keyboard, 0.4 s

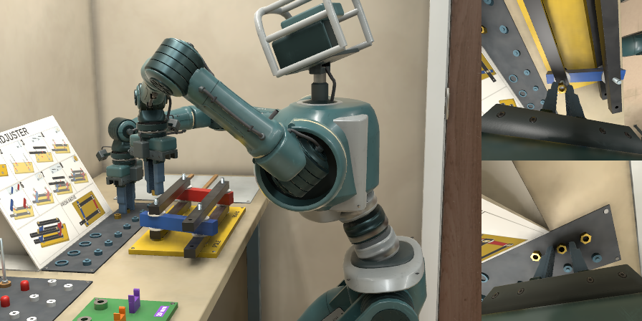R -314 497 1749, -1 100 0, 38 1 92, 29. L -202 383 1501, 0 100 0, 74 0 -67, 16. Base. Camera 516, 0 21 98, 100 2 0

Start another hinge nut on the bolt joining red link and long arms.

R> x22 L> x9
